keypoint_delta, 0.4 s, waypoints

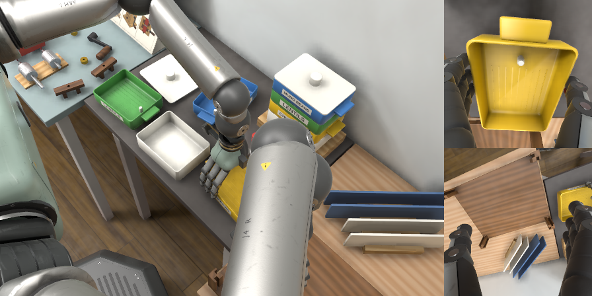R 116 725 274, 0 100 0, -47 0 88, 126, tips 0 -75 145, 23 74 147, 0 74 147, -23 74 147. L 41 975 556, 0 100 0, 78 0 63, 126, tips 0 76 144, 23 -68 147, 0 -68 147, -23 -68 147. Base. Camera 1028, 2 84 55, 100 -2 0

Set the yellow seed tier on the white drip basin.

R500500500500500500500500500 L498469501490501484508501518t500483505i500512501m500512501r500512501 B500500500
